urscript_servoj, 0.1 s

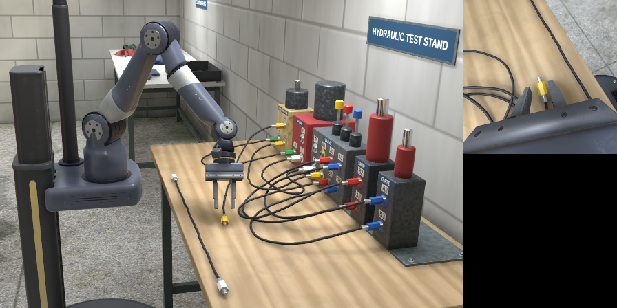R joints 34 40 97 -46 40 101, 388 -347 59, -9 -50 -86, -98 18 0, 36. Torso joints 515. Base. Camera 45 -1804 694, 23 92 -30, 97 -23 2
servoj([0.5967, 0.7008, 1.6844, -0.8038, 0.6947, 1.7707])
rq_move(171)
set_torso([0.515])
set_base([0.000, 0.000, 0.0000])

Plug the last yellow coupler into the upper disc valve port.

servoj([0.5971, 0.7176, 1.6858, -0.8198, 0.6793, 1.8026])
rq_move(178)
